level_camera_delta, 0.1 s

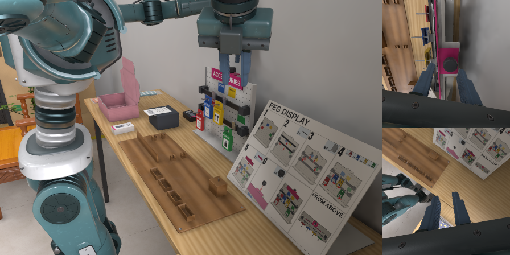R 79 134 544, 11 91 40, 96 1 -28, 22. L 151 224 1183, 0 100 -1, 97 1 23, 40. Base. Camera 574, 0 39 92, 100 0 0

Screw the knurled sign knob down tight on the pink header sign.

R500500500 L464488483500477501500 B500500500
